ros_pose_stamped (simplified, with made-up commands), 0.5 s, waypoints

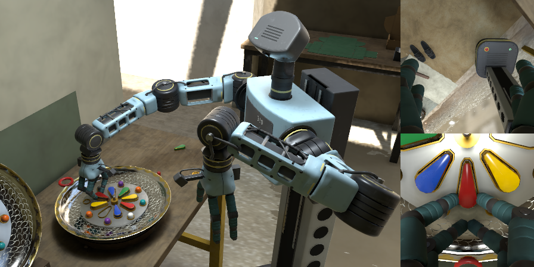R 627 -159 82, 6 -5 -100, 65 76 0, 18, tips 18 -16 130, 19 18 131, -19 7 127, -19 -6 127. L 353 325 333, 0 0 -100, 0 -100 0, 112, tips 19 66 131, 19 -66 131, -19 -66 131, -19 66 131. Base. Camera 567 944 919, -24 -83 -50, -96 27 1
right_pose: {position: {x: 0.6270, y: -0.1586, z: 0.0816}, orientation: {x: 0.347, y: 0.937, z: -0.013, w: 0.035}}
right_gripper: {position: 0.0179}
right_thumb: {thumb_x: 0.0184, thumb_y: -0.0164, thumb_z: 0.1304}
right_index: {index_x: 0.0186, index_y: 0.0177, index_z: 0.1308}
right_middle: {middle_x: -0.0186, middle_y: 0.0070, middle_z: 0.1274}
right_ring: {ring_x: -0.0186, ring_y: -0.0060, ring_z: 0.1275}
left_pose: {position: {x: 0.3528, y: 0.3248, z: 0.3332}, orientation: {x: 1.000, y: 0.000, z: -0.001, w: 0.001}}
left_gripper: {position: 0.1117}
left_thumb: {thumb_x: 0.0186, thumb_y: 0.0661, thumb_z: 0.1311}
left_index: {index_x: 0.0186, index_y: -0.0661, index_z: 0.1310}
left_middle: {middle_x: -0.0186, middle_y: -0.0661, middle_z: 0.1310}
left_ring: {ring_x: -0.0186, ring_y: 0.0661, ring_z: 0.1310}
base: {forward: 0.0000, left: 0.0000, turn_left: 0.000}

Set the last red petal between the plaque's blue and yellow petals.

right_pose: {position: {x: 0.6270, y: -0.1590, z: 0.0795}, orientation: {x: 0.348, y: 0.937, z: -0.011, w: 0.030}}
right_gripper: {position: 0.0031}
right_thumb: {thumb_x: 0.0184, thumb_y: -0.0124, thumb_z: 0.1294}
right_index: {index_x: 0.0186, index_y: 0.0097, index_z: 0.1278}
right_middle: {middle_x: -0.0186, middle_y: 0.0050, middle_z: 0.1264}
right_ring: {ring_x: -0.0186, ring_y: -0.0040, ring_z: 0.1265}
left_pose: {position: {x: 0.3528, y: 0.3242, z: 0.3334}, orientation: {x: 1.000, y: 0.000, z: -0.001, w: 0.000}}
